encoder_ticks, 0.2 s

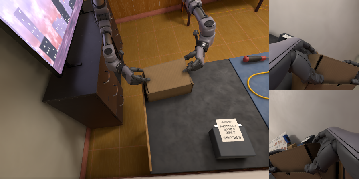R joints -20 8 108 92 -40 -22, 388 -95 117, 19 92 -33, 96 -10 27, 44, tips 15 7 124, 24 87 126, 5 44 70, -11 41 62, -27 38 56. L joints -20 8 108 91 -40 -21, 389 92 118, 19 -93 -33, -96 -11 -26, 42, tips 15 -7 125, 24 -85 126, 5 -44 68, -12 -41 60, -27 -38 54. Torso joints 555. Base. Camera 835 -106 700, -55 -9 -83, 15 97 -20
1815,2142,3275,3092,1589,1801,44,15,7,124,24,87,126,5,44,70,-11,41,62,-27,38,56,1816,2134,3276,3083,1589,1809,42,15,-7,125,24,-85,126,5,-44,68,-12,-41,60,-27,-38,54,555,0,0,2048

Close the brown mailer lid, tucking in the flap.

1811,2136,3285,3061,1587,1829,44,15,6,124,24,85,126,5,44,70,-12,40,62,-27,38,57,1813,2131,3283,3063,1587,1825,40,14,-8,125,24,-83,126,5,-44,69,-12,-41,61,-27,-38,55,555,0,0,2048
